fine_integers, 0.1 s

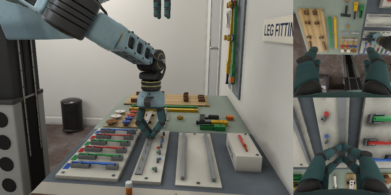R 420 -139 17, 0 0 -100, -100 1 0, 0, tips 19 -7 132, 19 8 130, -19 8 131, -19 -7 131. L 435 125 383, 0 0 -100, 0 -100 0, 112, tips 19 66 131, 19 -66 131, -19 -66 131, -19 66 131. Base. Camera 515 -957 316, -13 97 -23, 99 13 -1
42039,-13937,1665,-22105,22304,28,0,1863,-653,13156,1857,786,13038,-1857,816,13143,-1857,-682,13129,43475,12519,38322,-31403,-5,31,11170,1857,6611,13104,1857,-6609,13104,-1857,-6610,13103,-1857,6614,13101,0,0,0

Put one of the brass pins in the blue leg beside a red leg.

42027,-13900,1996,-22089,22317,29,0,1858,-279,13012,1857,603,12947,-1857,418,12970,-1857,-330,12995,43466,12519,38611,-31394,-3,15,11170,1857,6611,13104,1857,-6609,13104,-1857,-6610,13103,-1857,6614,13101,-11,0,2
